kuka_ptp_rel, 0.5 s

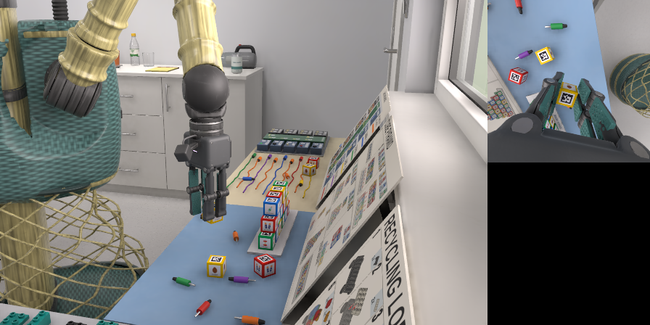R joints 152 17 -66 121 32 -36 -116, 312 -721 806, -1 -1 -100, -40 92 -1, 29. Torso joints 431. Base. Camera 111 -1583 1168, 29 91 -29, 95 -30 0

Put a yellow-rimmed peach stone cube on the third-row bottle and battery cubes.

PTP_REL {A1 0.18, A2 -3.59, A3 6.18, A4 -4.90, A5 -5.45, A6 -5.05, A7 -6.83}
GRIP(21.1)
